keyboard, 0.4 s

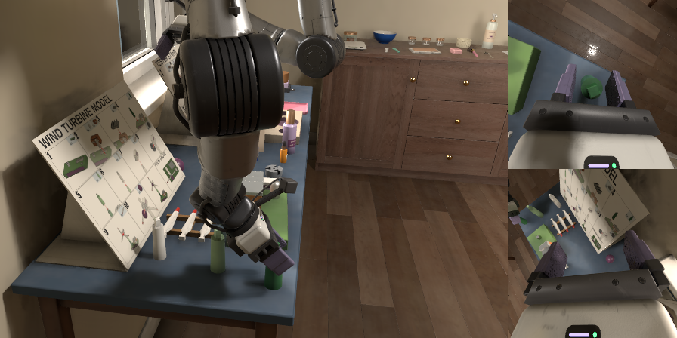R -183 248 1171, -40 65 -64, -85 0 53, 94. L 59 514 714, 63 77 11, 17 0 -99, 50. Base. Camera 581, 1 43 90, 100 -3 0

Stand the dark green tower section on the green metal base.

L> f7 x29
